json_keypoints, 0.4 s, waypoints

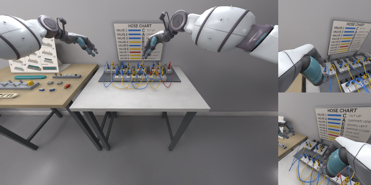R 889 -42 1070, -18 53 -83, 97 24 -5, 14, tips 21 34 154, 23 82 155, 8 55 94. L 962 329 1061, -1 -60 -80, -100 6 -3, 15, tips 21 -33 153, 23 -83 155, 9 -54 93. Base. Head 0 40. Camera 253 0 1274, 77 0 -64, 0 -100 0
{"right": {"points": [910.1, -105.8, 1168.9, 872.3, -45.9, 1070.6, 905.0, -37.7, 1068.8], "thumb": [21.2, 34.2, 153.7], "index": [22.8, 82.0, 155.1], "middle": [8.5, 54.7, 93.5]}, "left": {"points": [963.2, 400.8, 1157.4, 944.5, 330.0, 1060.7, 979.1, 328.0, 1061.7], "thumb": [21.3, -33.4, 153.0], "index": [22.9, -82.7, 154.6], "middle": [8.6, -54.2, 92.5]}, "base": [0.0, 0.0, 0.000], "head": [-0.001, 0.698]}

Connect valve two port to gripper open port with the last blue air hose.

{"right": {"points": [853.1, -182.3, 1190.0, 815.8, -134.8, 1083.3, 865.7, -127.2, 1081.2], "thumb": [21.1, 22.6, 153.6], "index": [21.6, 93.4, 155.1], "middle": [8.5, 54.6, 93.4]}, "left": {"points": [881.7, 378.1, 1186.1, 856.0, 323.9, 1079.1, 906.3, 321.9, 1079.9], "thumb": [21.4, -23.3, 153.0], "index": [21.7, -93.3, 154.6], "middle": [8.5, -54.5, 91.8]}, "base": [0.2, 0.0, 0.000]}
